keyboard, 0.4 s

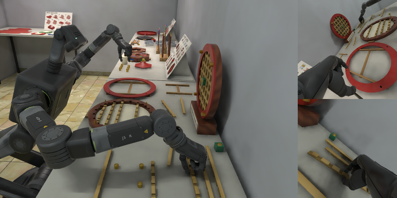R 165 530 584, 5 100 0, 100 -5 0, 5, tips 15 32 124, 16 61 126, 6 43 74, -10 40 66, -21 39 60. L -144 394 1458, 13 98 -12, -73 17 66, 41, tips 15 -8 124, 15 -85 126, 6 -44 74, -10 -40 66, -21 -39 60. Base. Camera 547, 1 42 91, 100 -4 0

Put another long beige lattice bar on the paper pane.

R> f1 x5 thumb 0 3 0 index 1 -5 -1
